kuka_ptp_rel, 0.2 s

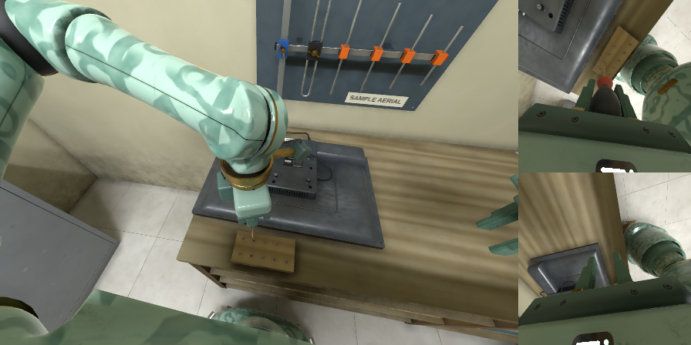R joints 96 81 -69 136 -124 126 101, 354 -329 967, -1 1 -100, -100 0 1, 30. L joints 118 24 -100 131 127 -94 64, 339 63 926, -1 0 -100, -93 -37 1, 35. Torso joints 237. Base. Head 11 53. Camera 182 14 1262, 59 12 -80, 20 -98 0

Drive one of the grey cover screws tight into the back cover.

R: PTP_REL {A1 0.04, A2 0.18, A3 0.07, A4 0.20, A5 0.11, A6 -0.03, A7 0.05}
L: PTP_REL {A1 2.31, A2 0.22, A3 1.02, A4 0.02, A5 2.99, A6 -0.26, A7 0.32}
L: GRIP(0.0)
